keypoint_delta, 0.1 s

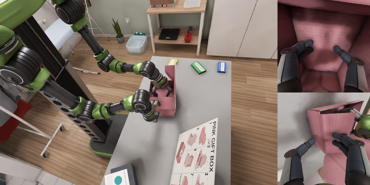R -48 793 480, 27 78 57, 10 -61 78, 44, tips 0 -31 145, 12 30 146, -12 30 146. L -13 869 637, -3 99 -11, 99 2 -12, 53, tips 0 35 146, 12 -35 146, -12 -35 147. Base. Camera 1769, -15 78 61, 98 19 0

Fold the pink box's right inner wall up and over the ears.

R500506524507491502502529464t500519495i500485497m500485497 L501509500501501499492499501t500507501i500505500m500500500 B500500500
